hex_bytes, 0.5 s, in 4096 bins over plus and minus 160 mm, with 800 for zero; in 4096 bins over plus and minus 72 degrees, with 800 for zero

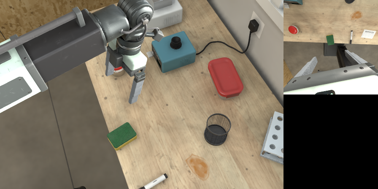R -114 757 496, -24 96 -16, 59 1 -80, 110. Camera 1077, -6 85 52, 100 7 0

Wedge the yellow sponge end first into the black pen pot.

7FB83380D8097FB832000
